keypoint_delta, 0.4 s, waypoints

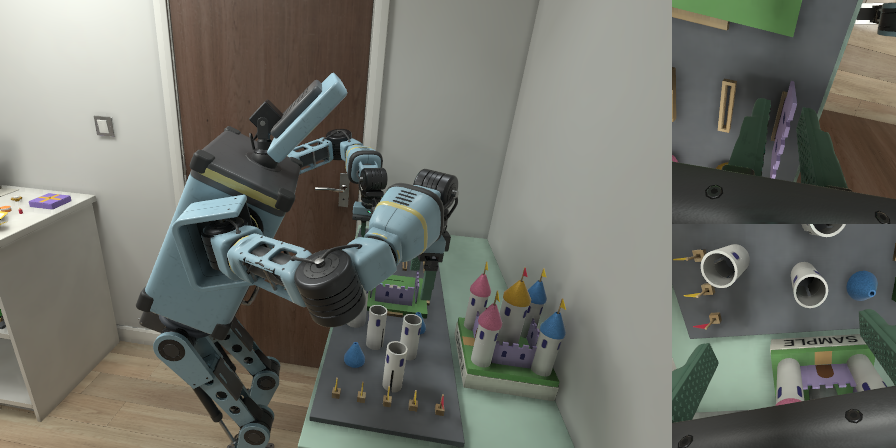R 208 458 777, -1 100 1, 0 -1 100, 110. L 136 583 1230, 0 100 -1, -99 0 15, 22. Base. Camera 1570, 2 40 92, 100 -5 0

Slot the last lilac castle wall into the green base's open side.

R500500500 L497497558499499501499500501
